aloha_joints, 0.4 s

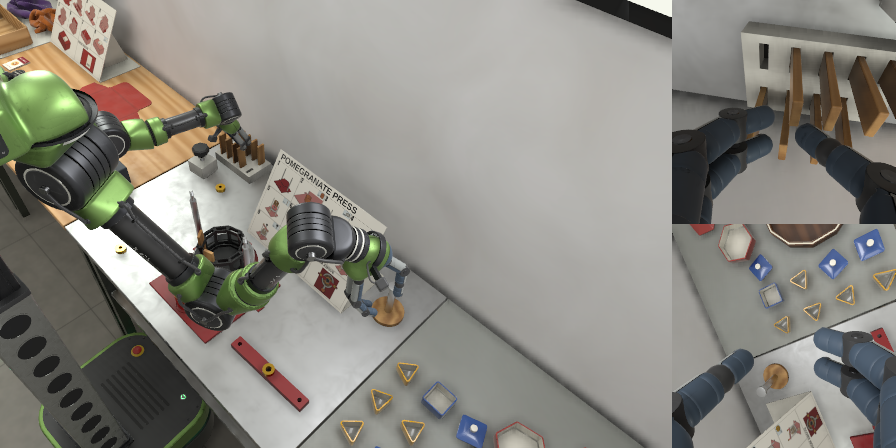R joints 65 32 121 24 -97 149, 354 -713 477, 14 -36 -92, -88 38 -28, 42, tips 0 -30 145, 12 29 147, -12 29 146. L joints -15 34 57 -40 -82 -65, 729 116 140, 37 -8 -93, 4 100 -7, 15, tips 0 17 145, 12 -15 147, -12 -15 147. Torso joints 736. Base. Camera -144 -953 1291, 53 39 -75, 65 -76 6
[-0.270, 0.587, 0.997, -0.702, -1.435, -1.142, 0.12, 0.000, 0.017, 0.145, 0.012, -0.015, 0.147, -0.012, -0.015, 0.147, 1.140, 0.554, 2.104, 0.415, -1.686, 2.607, 0.33, 0.000, -0.030, 0.145, 0.012, 0.029, 0.147, -0.012, 0.029, 0.146, 0.736, 0.000, 0.000, 0.000]

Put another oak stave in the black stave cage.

[-0.260, 0.580, 0.997, -0.701, -1.423, -1.145, 0.12, 0.000, 0.017, 0.145, 0.012, -0.015, 0.147, -0.012, -0.015, 0.147, 1.140, 0.555, 2.104, 0.415, -1.686, 2.607, 0.33, 0.000, -0.031, 0.145, 0.012, 0.029, 0.147, -0.012, 0.029, 0.146, 0.736, 0.000, 0.000, 0.000]
